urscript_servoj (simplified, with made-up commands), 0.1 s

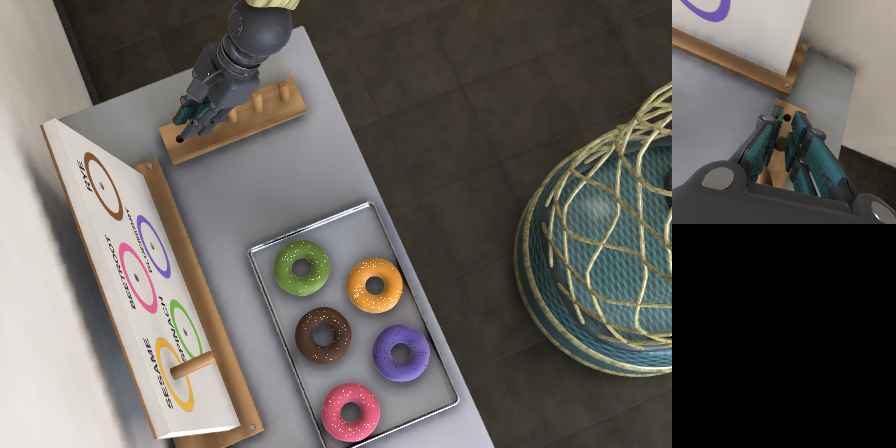R joints 114 37 25 96 55 16 -102, 884 -321 74, 56 12 -82, 21 -98 0, 14. Torso joints 772. Camera 843 234 1428, -8 -24 -97, -95 32 0
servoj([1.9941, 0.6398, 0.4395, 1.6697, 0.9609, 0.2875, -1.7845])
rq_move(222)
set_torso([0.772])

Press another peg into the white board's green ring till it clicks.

servoj([2.0493, 0.6190, 0.3943, 1.6886, 1.0060, 0.2613, -1.8014])
rq_move(255)
